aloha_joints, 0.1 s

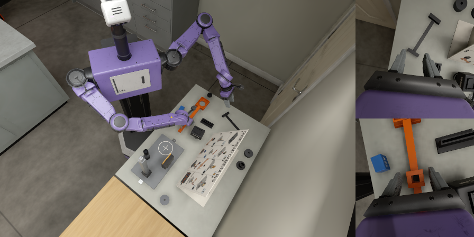R joints 66 -21 82 65 70 68 -62, 285 297 27, -28 41 -87, 83 56 0, 70. L joints 64 131 95 132 55 56 36, 306 566 145, 36 28 -89, 61 -79 0, 45. Torso joints 827. Base. Camera 812 -30 1166, -43 20 -88, 34 94 5
[1.110, 2.283, 1.656, 2.301, 0.965, 0.975, 0.635, 0.48, 1.148, -0.360, 1.424, 1.126, 1.230, 1.182, -1.074, 0.74, 0.827, 0.000, 0.000, 0.000]

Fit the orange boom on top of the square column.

[1.110, 2.283, 1.656, 2.301, 0.965, 0.974, 0.634, 0.48, 1.147, -0.362, 1.424, 1.122, 1.231, 1.182, -1.076, 0.32, 0.827, 0.000, 0.000, 0.000]
